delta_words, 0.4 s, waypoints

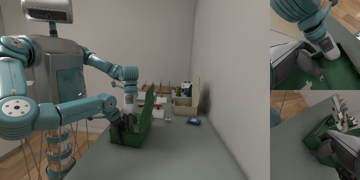R -65 390 628, 19 96 -22, 26 17 95, 7, tips 16 38 123, 21 60 124, 4 60 124. L -18 299 641, 12 92 37, 3 -37 93, 75, tips 15 -5 124, 21 -90 125, 4 -99 125. Base. Camera 412, 0 23 97, 100 -1 0

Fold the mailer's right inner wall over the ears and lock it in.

R down 1 tipaway 0 close 7t502510497i500492497m500498499 L right 1 down 8 near 5 tipaway 3 cw 8 close 14t500493500i501510500m500508500 B500500500
